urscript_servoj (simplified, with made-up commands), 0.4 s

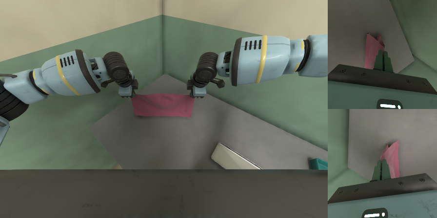R joints 128 28 -120 97 85 -59 -19, 567 -148 172, 33 0 -95, -95 0 -33, 2. L joints 105 36 -89 98 69 -80 -26, 569 161 174, 34 0 -94, 94 0 34, 2. Torso joints 462. Base. Head 0 52. Camera 154 0 572, 62 0 -78, 0 -100 0
right: servoj([2.2272, 0.4962, -2.1002, 1.7014, 1.4771, -1.0380, -0.3375])
right: rq_move(251)
left: servoj([1.8385, 0.6197, -1.5617, 1.7133, 1.2009, -1.3886, -0.4505])
left: rq_move(250)
set_torso([0.462])
set_base([0.000, 0.000, 0.0000])
set_head([0.0002, 0.9013])

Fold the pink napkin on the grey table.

right: servoj([2.2112, 0.5127, -2.1288, 1.7921, 1.3443, -1.0067, -0.2085])
right: rq_move(255)
left: servoj([1.7980, 0.6546, -1.5811, 1.8108, 1.1006, -1.3615, -0.3678])
left: rq_move(242)
set_base([0.000, 0.000, -0.0003])
set_head([-0.0019, 0.9015])
